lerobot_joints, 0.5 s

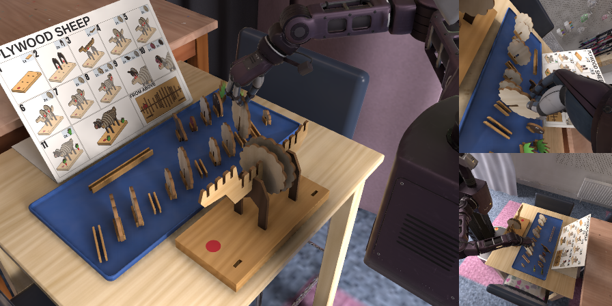R joints 100 57 -104 103 94 -45 -23, 537 -176 133, 22 -11 -97, 46 89 0, 2, tips 13 32 104, 18 47 104, 3 47 102, -8 34 55, -18 33 50. Torso joints 529. Base. Camera -8 492 712, 50 -57 -65, -75 -66 0
{"j1.pos": 99.9, "j2.pos": 57.4, "j3.pos": -103.6, "j4.pos": 102.6, "j5.pos": 94.3, "j6.pos": -44.6, "j7.pos": -23.4, "grip.pos": 2, "thumb_x.pos": 12.9, "thumb_y.pos": 32.3, "thumb_z.pos": 104.2, "index_x.pos": 18.4, "index_y.pos": 47.0, "index_z.pos": 104.1, "middle_x.pos": 3.1, "middle_y.pos": 46.8, "middle_z.pos": 101.7, "ring_x.pos": -8.3, "ring_y.pos": 33.8, "ring_z.pos": 55.5, "little_x.pos": -18.1, "little_y.pos": 32.7, "little_z.pos": 50.0, "t1.pos": 529.4, "forward.pos": 0.0, "left.pos": 0.0, "turn_left.pos": 0.0}

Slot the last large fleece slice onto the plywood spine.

{"j1.pos": 110.7, "j2.pos": 58.9, "j3.pos": -99.6, "j4.pos": 116.0, "j5.pos": 102.9, "j6.pos": -54.7, "j7.pos": -23.3, "grip.pos": 0, "thumb_x.pos": 13.7, "thumb_y.pos": 41.3, "thumb_z.pos": 101.1, "index_x.pos": 17.9, "index_y.pos": 42.7, "index_z.pos": 102.4, "middle_x.pos": 3.7, "middle_y.pos": 43.9, "middle_z.pos": 100.5, "ring_x.pos": -8.3, "ring_y.pos": 34.1, "ring_z.pos": 55.7, "little_x.pos": -18.0, "little_y.pos": 32.9, "little_z.pos": 50.2, "t1.pos": 528.5, "forward.pos": 0.0, "left.pos": 0.1, "turn_left.pos": 0.0}
